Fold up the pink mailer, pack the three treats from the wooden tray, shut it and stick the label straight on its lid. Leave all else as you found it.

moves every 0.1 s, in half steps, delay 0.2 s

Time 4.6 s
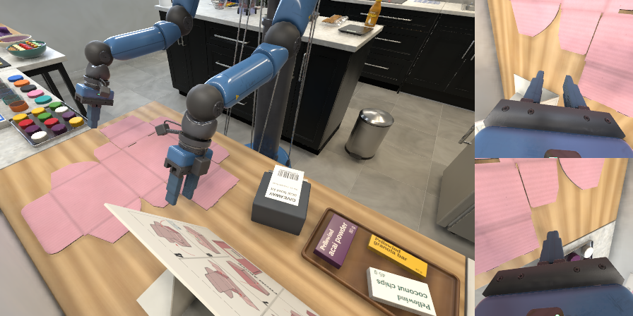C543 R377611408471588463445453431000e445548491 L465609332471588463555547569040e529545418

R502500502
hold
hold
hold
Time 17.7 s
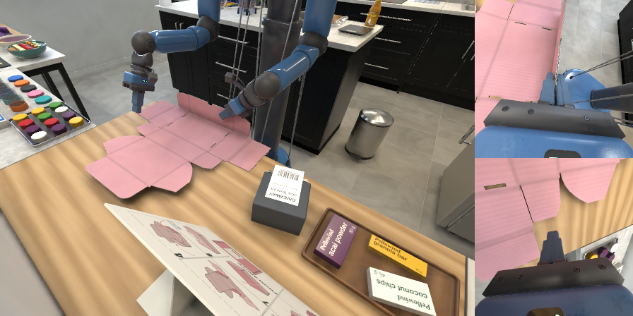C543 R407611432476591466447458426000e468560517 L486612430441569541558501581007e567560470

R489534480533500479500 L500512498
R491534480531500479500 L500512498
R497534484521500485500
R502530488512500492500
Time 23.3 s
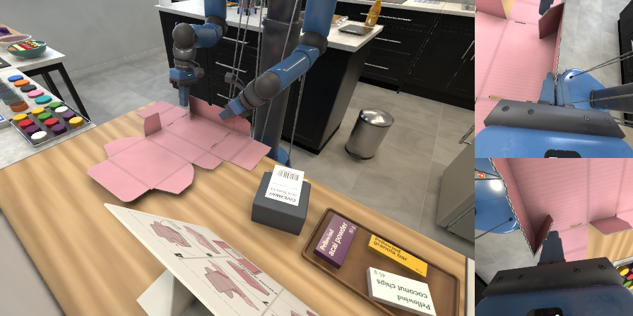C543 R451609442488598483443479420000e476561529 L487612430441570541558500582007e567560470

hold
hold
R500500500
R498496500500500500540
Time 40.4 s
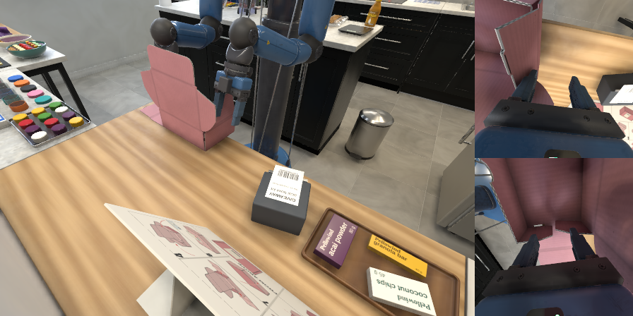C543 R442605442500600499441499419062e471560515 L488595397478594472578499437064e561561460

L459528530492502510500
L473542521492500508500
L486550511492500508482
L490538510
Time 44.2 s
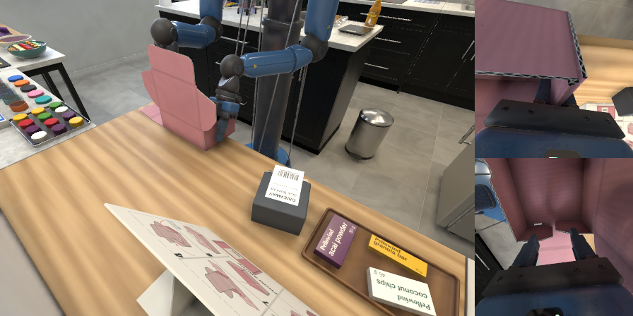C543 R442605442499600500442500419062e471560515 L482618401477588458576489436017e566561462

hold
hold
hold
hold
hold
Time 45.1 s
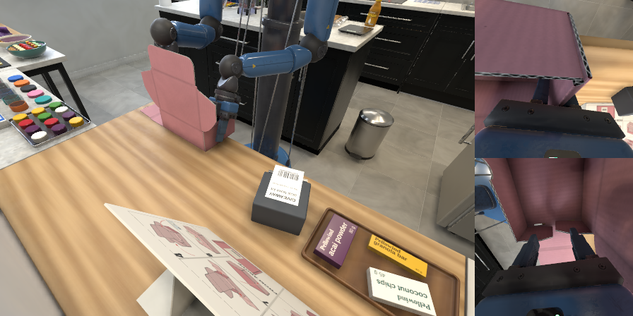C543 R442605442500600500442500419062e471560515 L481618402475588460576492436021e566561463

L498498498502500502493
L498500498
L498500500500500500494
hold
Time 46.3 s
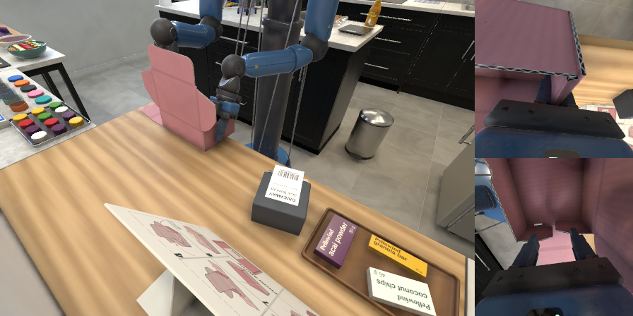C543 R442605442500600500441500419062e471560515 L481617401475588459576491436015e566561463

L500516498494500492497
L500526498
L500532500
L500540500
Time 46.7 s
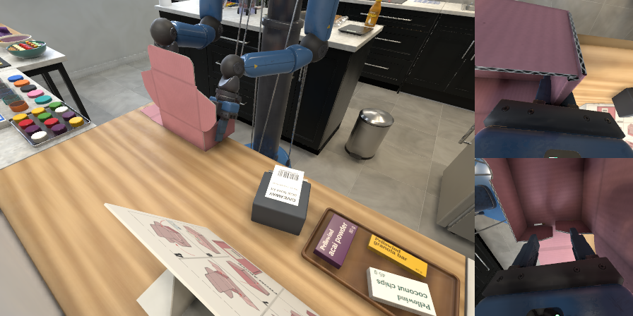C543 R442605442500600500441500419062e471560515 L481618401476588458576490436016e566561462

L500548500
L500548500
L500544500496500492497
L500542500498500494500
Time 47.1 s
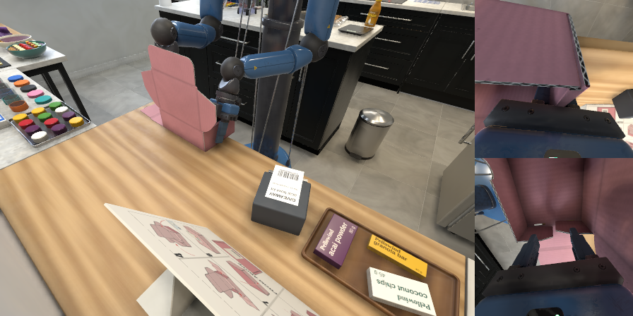C543 R442605442500600500442499419062e471560515 L482619401476587458576490436018e565561462

L496526500504498506500
L494508500509498518500
L494504498505500516500
L496504496500502508497
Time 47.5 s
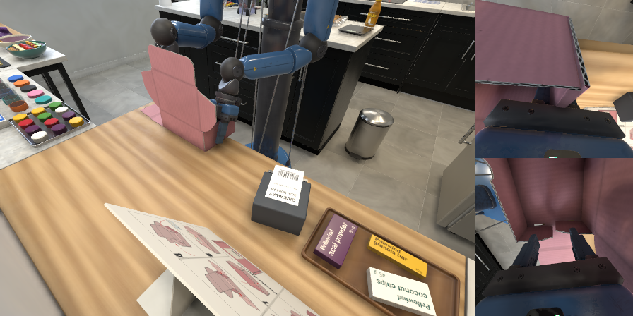C543 R443605442500600500442500419062e471560515 L482620402476589461576493436017e565561462

hold
hold
L496506498496502502497
hold
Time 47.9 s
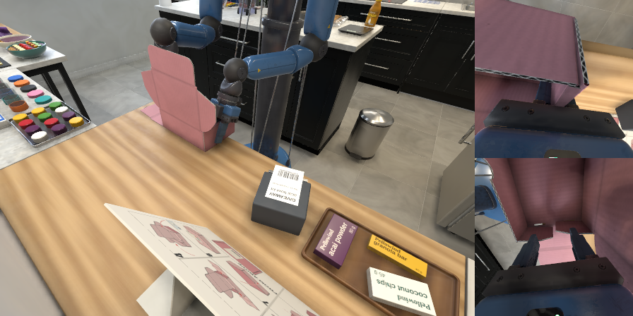C543 R442605442500600500441500419062e471560515 L481620402471589465577500436015e566561463

hold
R506516496
R512510490
R512486488494500504500
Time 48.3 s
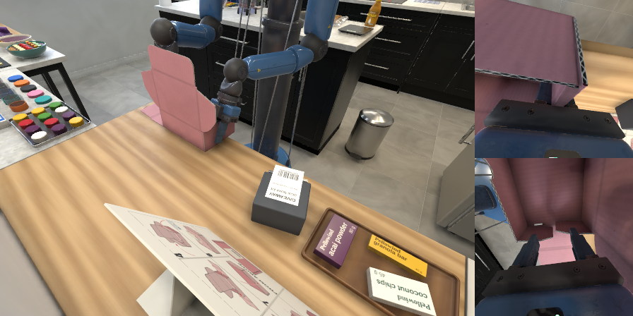C543 R442605442500600500441500419062e471560515 L481620402471589465577500436014e566561463

R506464492488498510500
R480464507481490513500
R455480526479480515500
R448492538481474513500
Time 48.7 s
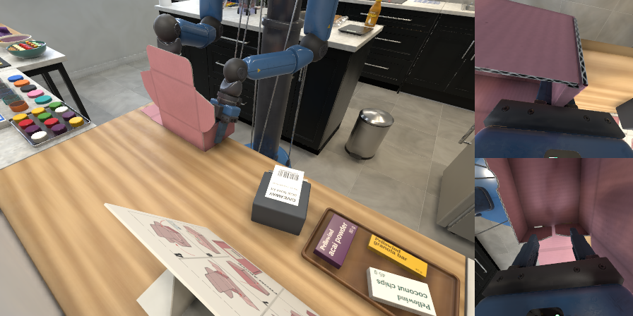C543 R444600440495600494443492418063e472561519 L481620402471589465577500436014e566561463

R452498538486472509500
R463508537490468504500
R473516535494466500500
R477518535496466500500
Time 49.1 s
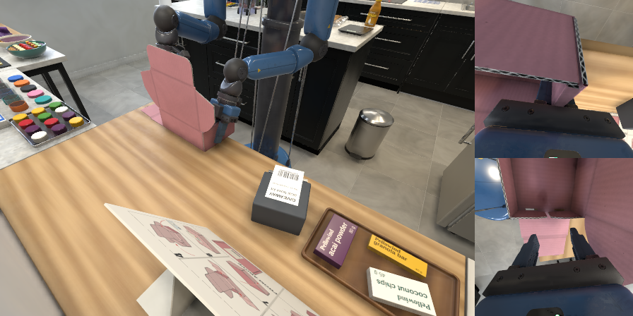C543 R435598447489598481459478412063e476561527 L481619402470589465577500436014e566561463

R477518537498464500500
R474518539498464500500
R474518539498464500500
R476518539498464500500
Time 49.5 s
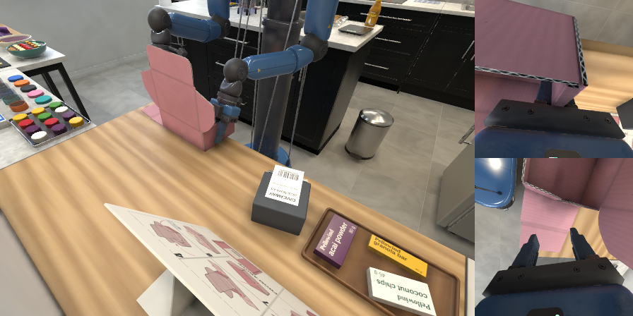C543 R429601456496597475484474405063e480561532 L481620402471589465577500436014e566561463

R477518537498464498500
R477518537498464498500
R476518539498462500500
R476518539498464500500
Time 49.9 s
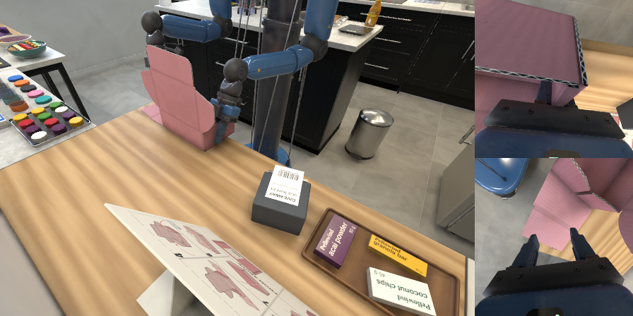C543 R424605464504596472510472405063e482561532 L481620402470589465577500436014e566561463

R476516539498464500500
R476516539498464500500
R476518539498464498500
R476518539498464498500
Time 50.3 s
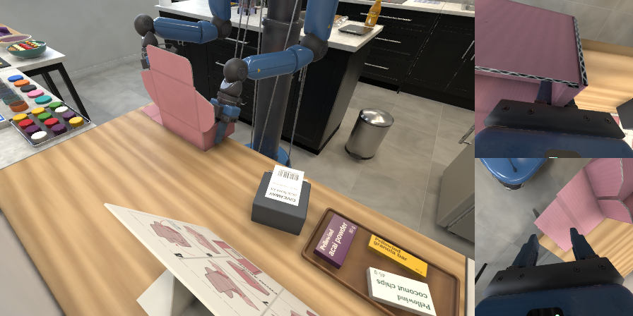C543 R418609475513595473539469413063e480561528 L481620402471589465577500436014e566561463

R474516541498464500500
R474516541498464500500
R476520539498464500500
R481534533498470500500
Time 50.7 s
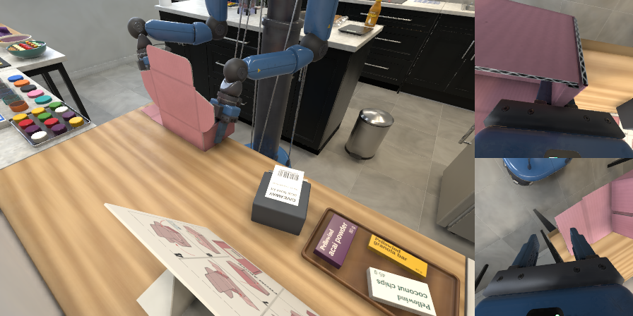C543 R414613482521594475558467425063e476561526 L481620402471589465577500436014e566561463

R485544523498478500500
R491530514500488500500
R498510504
hold
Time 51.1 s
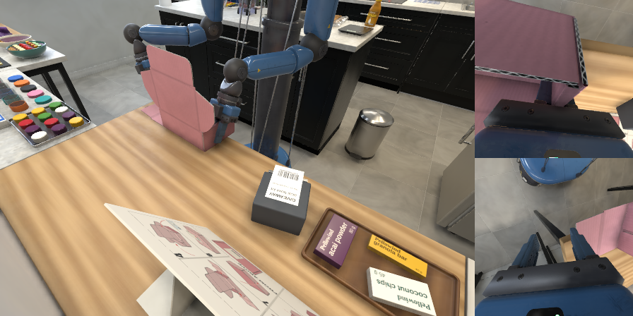C543 R410620490527594478573465441063e471561525 L481620402471589465576500436014e566561463

hold
hold
hold
hold
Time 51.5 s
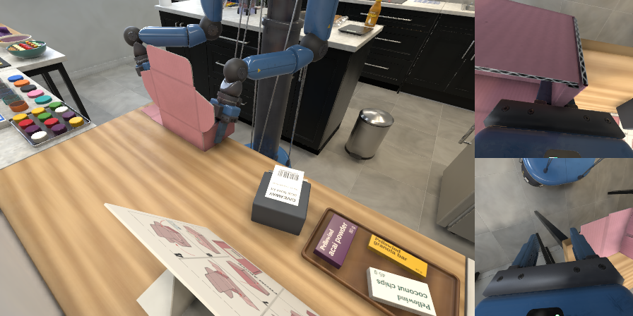C543 R410621490527594479574466442063e470561525 L481620402470589465576500436014e566561463

R498500498
hold
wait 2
R504522492
R511544484
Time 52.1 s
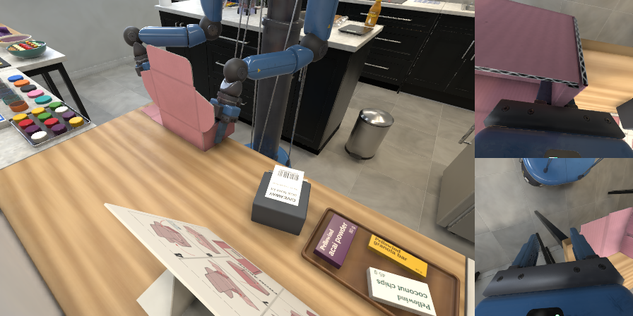C543 R409621490527594479574466442063e470561525 L481620402471589465576500436014e566561463

R515550481
R515550481
R515550483
R513544482502500500500
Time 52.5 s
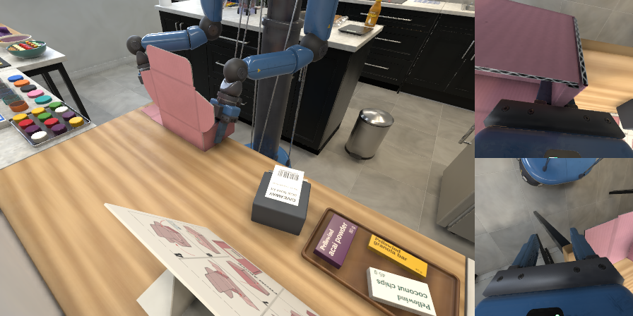C543 R412630487527594479574466442063e470561525 L481620402471589465576500436014e566561463

R508512488504500504500
R502478496508500510500
R500460500509500514500
R500450500511500516503
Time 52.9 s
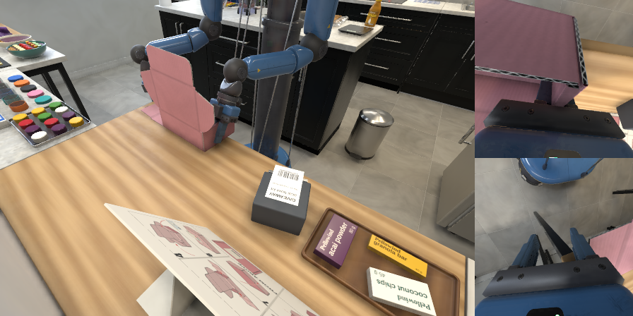C543 R414635484525595481575469441062e470561524 L481620402471589465576500436014e566561463

R502442498515500519503
R504436496517500521500
R510434490515500521500
R517436485511500518500
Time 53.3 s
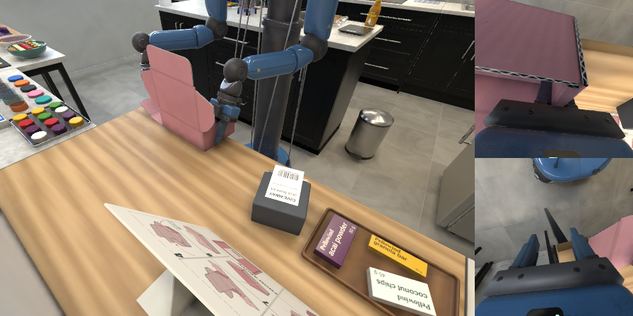C543 R414624484512599491578485439064e476561527 L481620402471589465577500436014e566561463

R519438475505502514500
R523442467500504512500
R524448457492504510500
R522454449488502510500
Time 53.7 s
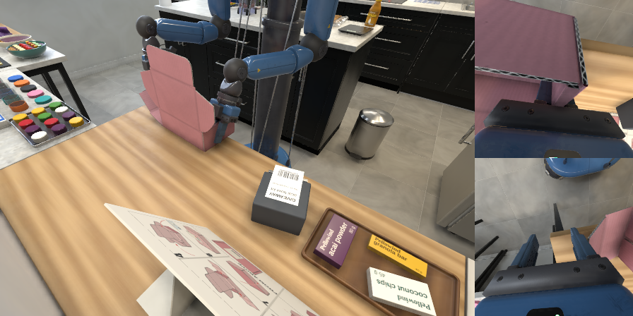C543 R417610480499600497578499437065e480561530 L481620402471589465577500436014e566561463

R522460443488502510500
R520464439488502510500
R519470435488502510500
R521474433488500508500
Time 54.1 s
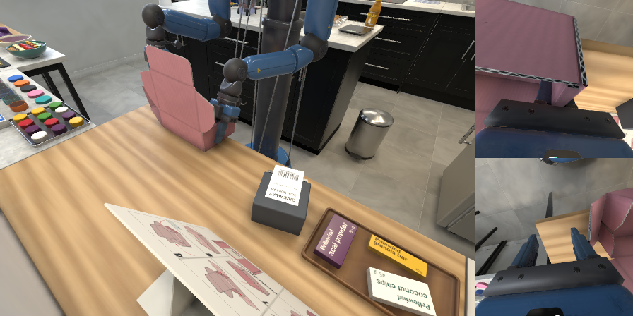C543 R422600469491599489577500436065e481561532 L481620402471589465577500436014e566561463

R521480431488500508500
R521484431488500510500
R523494435488500510500
R526504441488500510500
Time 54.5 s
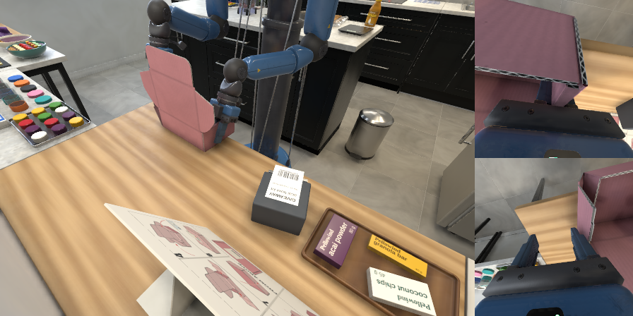C543 R426594454483597480576500435065e478561530 L481620402471589465577500436014e566561463

R534508449490500508500
R542508458490500508500
R544518462490500508500
R541528468490500508500
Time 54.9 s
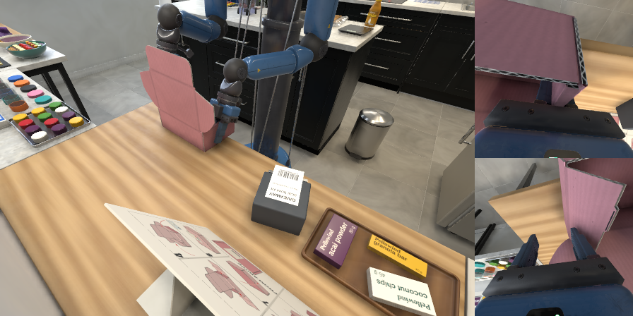C543 R434595441475593472576501435064e476561529 L481620401471589465577500436014e566561463

R527540479490500506500
R512548490490498506482
R510538494
R512520492
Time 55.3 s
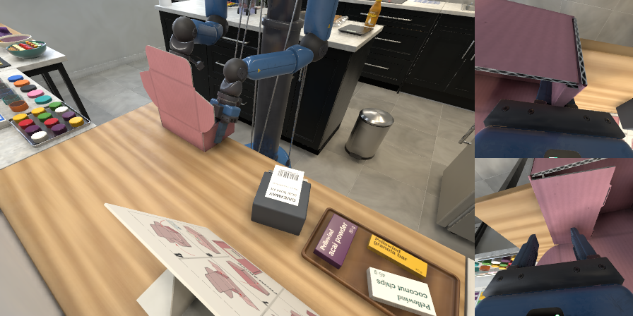C543 R439602436471589466576500435065e477561531 L481620402471589465577500436014e566561463

R506508492500500500500
hold
hold
R498500502
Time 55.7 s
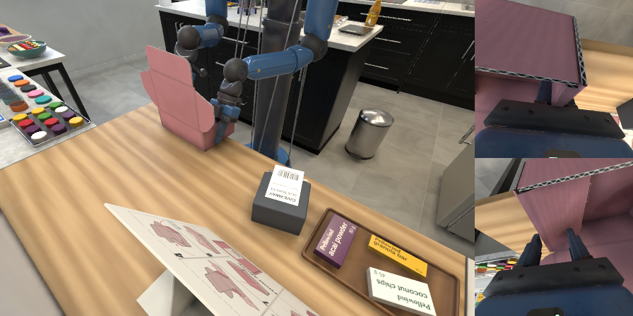C543 R441606434470588464576500436047e477561533 L481620402471589465577500436014e566561463

hold
hold
R490516506
R484530509
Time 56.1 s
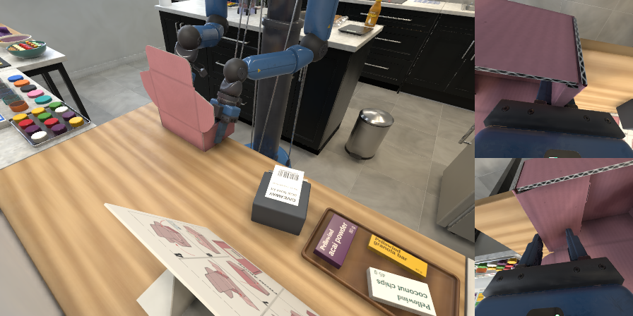C543 R442605434470588464576500436047e477561533 L481620402470589465577500436014e566561463

R486538509
R492542504
R496544502
R498540502500500500493
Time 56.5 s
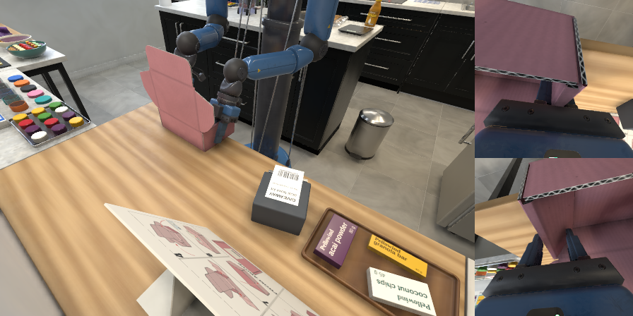C543 R439611436470588464577500436047e477561534 L481620402471589465577500436014e566561463

R498526504
R496508504
R492498504
R492496504502500502493
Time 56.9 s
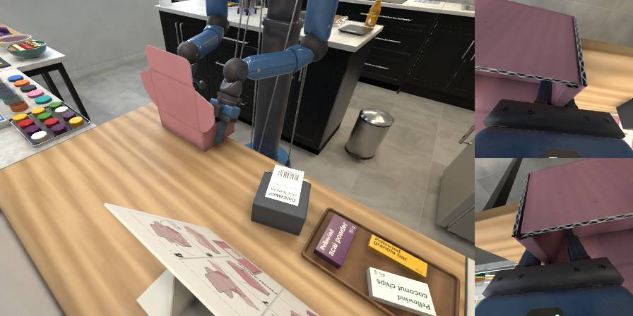C543 R439618436470588464576499436047e477561534 L481620402471589465577500436014e566561463

R492496504
R492498506502500502493
hold
R492502506502500502493
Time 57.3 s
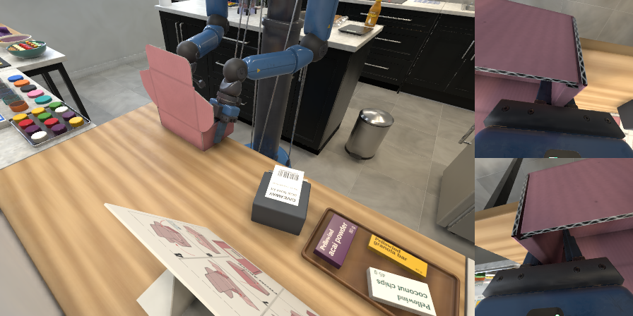C543 R439617436471588464577499436032e477561534 L480619402470589465576500436014e566561463

L508508496
R494502504502502502493
hold
R496502502504500504493
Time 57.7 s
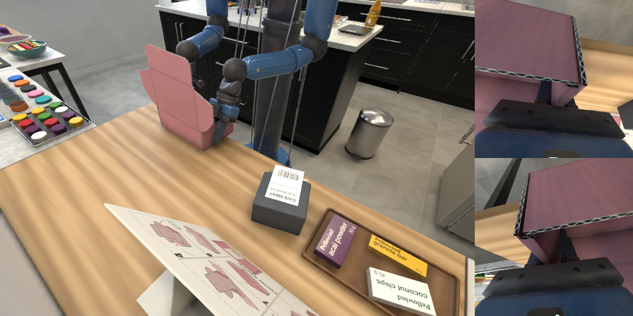C543 R438617437471588463577498436024e478560535 L480619402470589465576500436014e566561463

R496500502504500504500
R498500502502500504493
hold
R498502502508500508500
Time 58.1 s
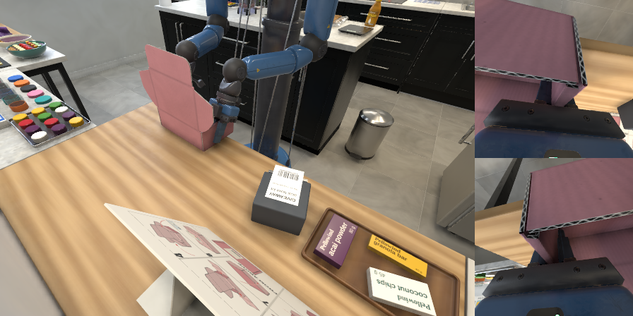C543 R438617437471588463577498436018e478560535 L480619402470589465577500436014e566561463

R494504504517500521500
R494504504519500523493
hold
hold
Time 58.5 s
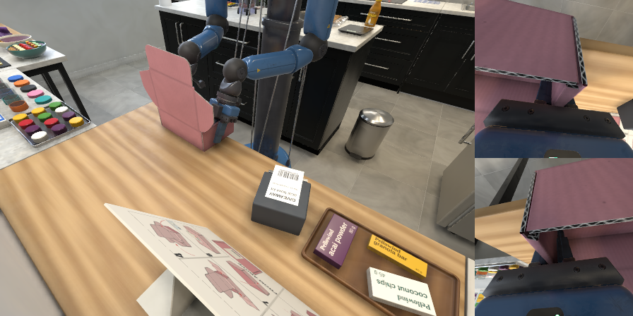C543 R437618438464588469577509436016e477561533 L480619402470589465576500436014e566561463

R500502500506502506500
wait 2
R498504498506500506510
R498504498506500506504
hold
R500502500
R500502500500502500500
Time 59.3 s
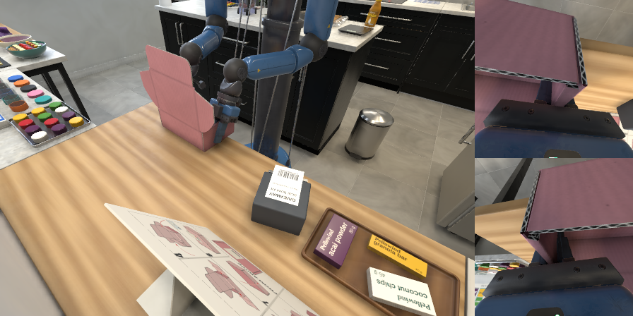C543 R437618438463588470577510437017e477561533 L480619402470589465577500436014e566561463

R502496496489502486500
R502496496487500481500
R500498498492500492500
hold
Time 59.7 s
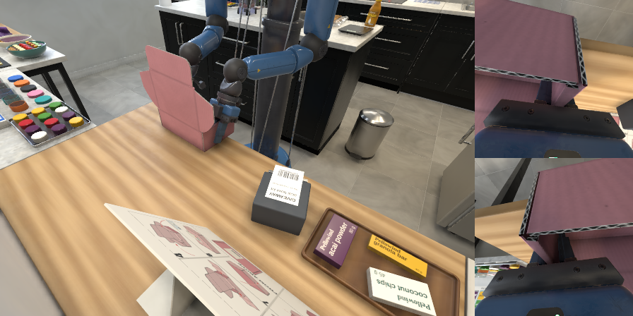C543 R438618437467588467577505436020e477561534 L480619402470589465577500436014e566561463

hold
R500500500500500500493
hold
hold
hold
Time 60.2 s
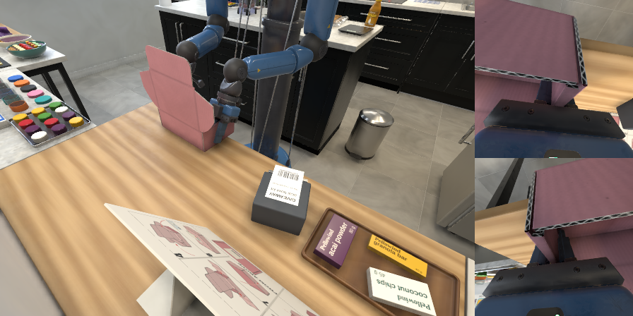C543 R438618437470588464577500436020e478560535 L480619402470589465577500436014e566561463

hold
R498498500500500500495
hold
R498500500500500500495
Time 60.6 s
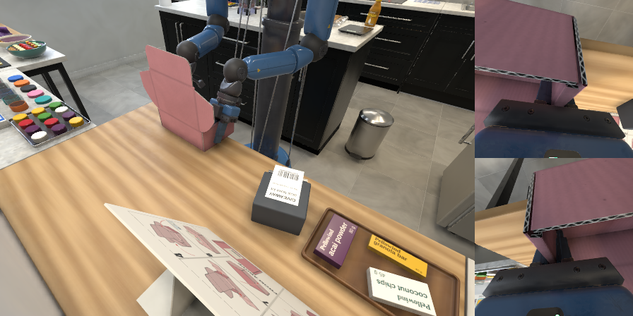C543 R438618437470588464577500436014e478560535 L480619402470589465577500436014e566561463

R496502502506500506500
R494502504515500517500
R494502504517500521500
hold
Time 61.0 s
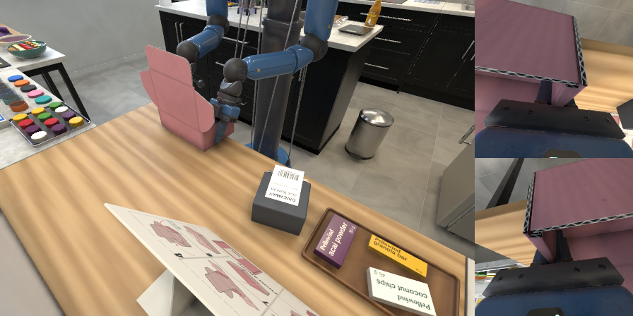C543 R438618437469588465577502436014e477561534 L480619402470589465577500436014e566561463

hold
hold
R496516502506502506497
R496526502
